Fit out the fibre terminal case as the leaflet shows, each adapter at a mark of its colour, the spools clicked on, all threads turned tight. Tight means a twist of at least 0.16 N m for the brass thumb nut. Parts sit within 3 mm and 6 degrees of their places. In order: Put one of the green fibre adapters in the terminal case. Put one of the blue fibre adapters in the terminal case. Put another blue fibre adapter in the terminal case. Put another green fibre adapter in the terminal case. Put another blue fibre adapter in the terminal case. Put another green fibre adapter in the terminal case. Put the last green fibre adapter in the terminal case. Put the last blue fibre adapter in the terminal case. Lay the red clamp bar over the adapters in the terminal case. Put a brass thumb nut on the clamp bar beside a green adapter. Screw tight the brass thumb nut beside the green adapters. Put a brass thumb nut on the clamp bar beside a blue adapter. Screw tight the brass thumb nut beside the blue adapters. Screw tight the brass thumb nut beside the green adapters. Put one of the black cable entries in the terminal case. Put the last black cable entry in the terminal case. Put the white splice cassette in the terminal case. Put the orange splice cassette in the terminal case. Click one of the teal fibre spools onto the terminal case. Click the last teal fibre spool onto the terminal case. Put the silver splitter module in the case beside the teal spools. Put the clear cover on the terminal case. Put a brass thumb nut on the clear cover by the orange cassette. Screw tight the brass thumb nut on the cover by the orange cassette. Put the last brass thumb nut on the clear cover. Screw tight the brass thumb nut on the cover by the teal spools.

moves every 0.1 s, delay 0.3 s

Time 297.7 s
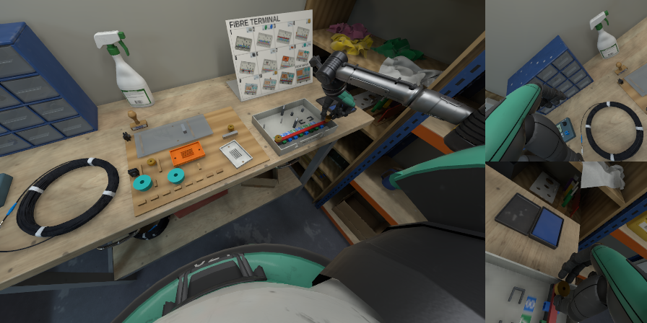C555 R582600376500600500596500528025t515526624i524566625m507566625r490540566l479539560e604544297 L382515278500600500548500412096t515512623i521394624m504394625r487393622l472396602e375524198 E482552

R498499497501445500500
R498500498501446501500
R499500499501450501500
R500499499501455501500
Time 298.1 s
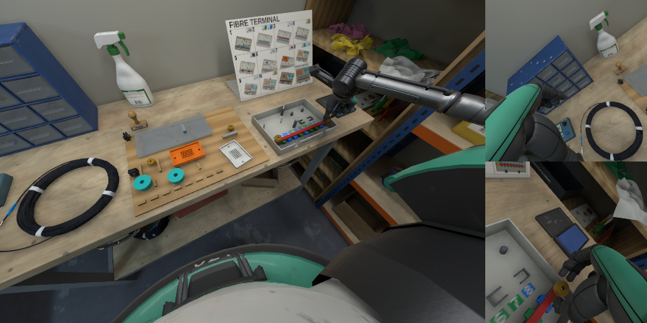C555 R582600376500600500563500578032t515523624i524570625m506570625r490540566l479539560e614538286 L382514278500600500548500412096t515512623i521394624m504394625r487393622l472396602e375524198 E482552

R501498500501458501500
R502498501501460501500
R502499501501461501500
R501500501501461501500
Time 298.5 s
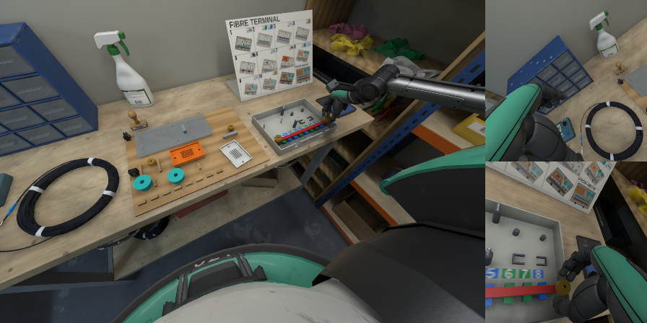C555 R582600375501600499496501600031t515524624i524570625m506570625r490540566l479539560e619531277 L382514278500600500548500412096t515512623i521394624m504394625r487393622l472396602e375524198 E482552

R501500501501458501500
R500499501501456501500
R500499501501452501500
R501500501500448500500e472520541
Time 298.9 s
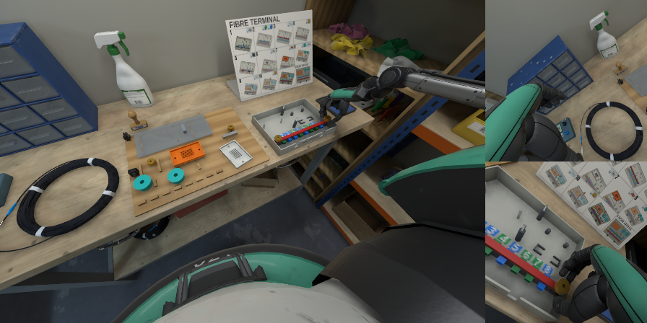C555 R582600375501600499443501582031t515524624i524570625m506570625r490540566l479539560e618532278 L382514278500600500548500412096t515512623i521394624m504394625r487393622l472396602e375524198 E482552

R501501501500446499500
R500500502501450499500
R500501500500468500500
R500499499499487499500
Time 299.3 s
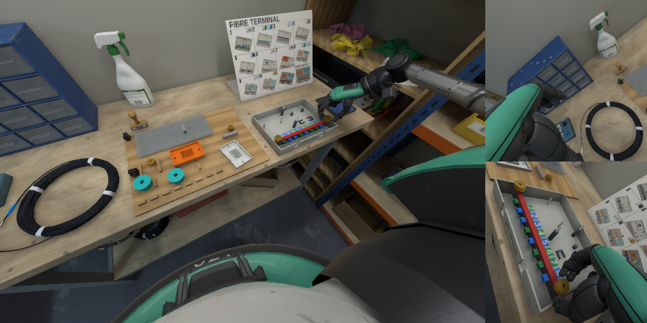C555 R583601375500600500404500528031t515524624i524570625m506570625r490540566l479539560e611540290 L382514278500600500548500412096t515512623i521394624m504394625r487393622l472396602e375524198 E482552

hold
hold
hold
hold
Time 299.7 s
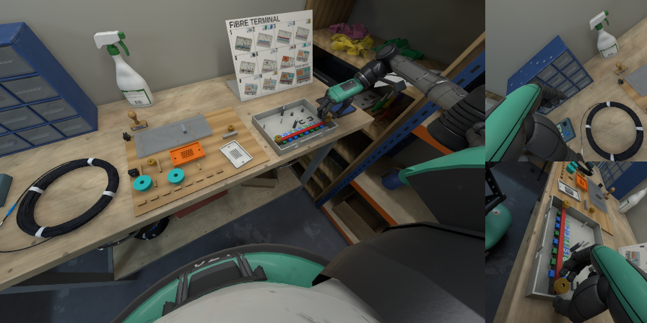C555 R583601375499600500402499480031t515524624i524570625m506570625r490540566l479539560e599543302 L382515278500600500548500412096t515512623i521394624m504394625r487393622l472396602e376524198 E482552

R500501501
hold
hold
R501500500
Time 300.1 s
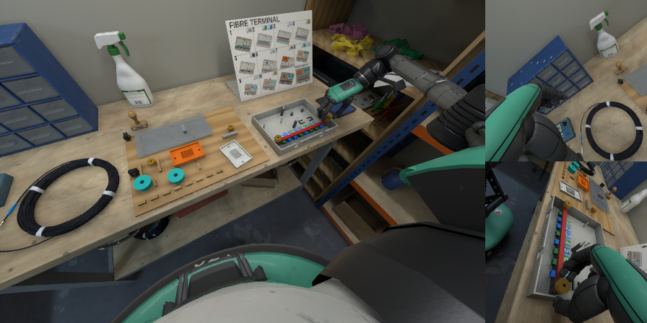C555 R583600375500600500402500480031t515524624i524570625m506570625r490540566l479539560e599543302 L382515278500600500548500412096t515512623i521394624m504394625r487393622l472396602e375524198 E482552

hold
hold
R499500499t500504500i500496500m500496500
R498499498
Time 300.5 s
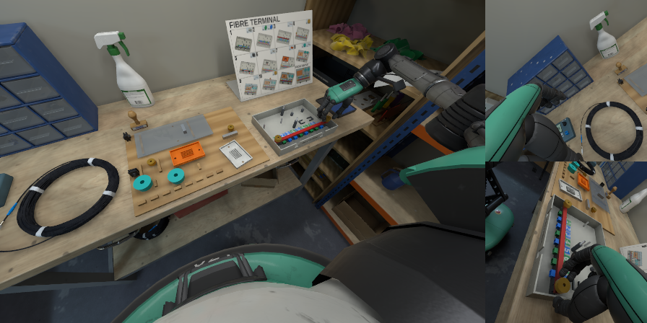C555 R583601375500600500402500480031t515524624i524570625m506570625r490540566l479539560e598543303 L382515278500600500548500412096t515512623i521394624m504394625r487393622l472396602e375524198 E482552

R498500498500501500500t500504500m500496500
R499500499500505500500t500503500i500496500m500496500
R500500500500522500500t500503500
R500499500500541501500t501507499m500497499r500500499l500500499
